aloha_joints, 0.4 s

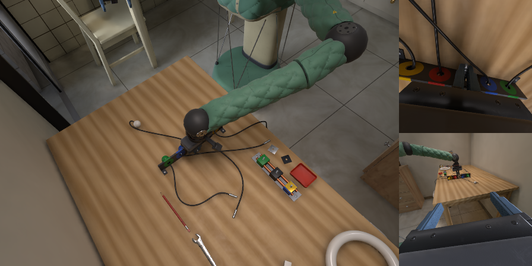R joints 33 68 -28 122 -53 36 -59, 681 -247 948, 35 92 -16, 93 -32 18, 110. L joints 103 58 -114 84 -76 72 111, 861 497 769, 5 -13 -99, 100 -2 6, 8. Torso joints 477. Camera 1079 892 1642, -27 -43 -86, -74 66 -10
[1.798, 1.018, -1.993, 1.467, -1.324, 1.251, 1.932, 0.07, 0.575, 1.182, -0.487, 2.138, -0.919, 0.634, -1.030, 1.00, 0.477]

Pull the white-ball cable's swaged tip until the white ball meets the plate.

[1.825, 1.038, -2.001, 1.496, -1.350, 1.264, 2.046, 0.00, 0.575, 1.184, -0.486, 2.140, -0.919, 0.633, -1.030, 1.00, 0.477]
